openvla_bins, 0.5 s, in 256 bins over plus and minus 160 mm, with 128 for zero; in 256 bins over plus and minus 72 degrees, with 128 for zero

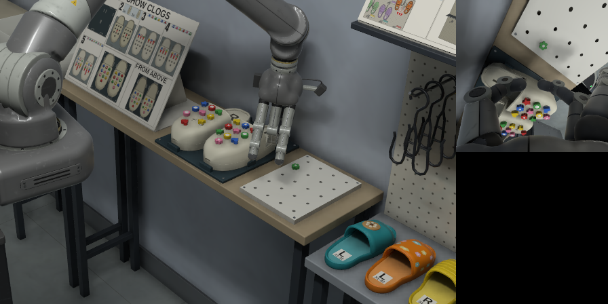R 113 -39 1809, -7 85 52, -23 49 -84, 19, tips 0 -22 158, 30 124 157, 0 20 160, -30 125 157. Camera 941, 4 -86 -50

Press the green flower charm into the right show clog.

165 172 124 126 133 128 33 128 128 128 128 128 128 128 128 128 128 128 128
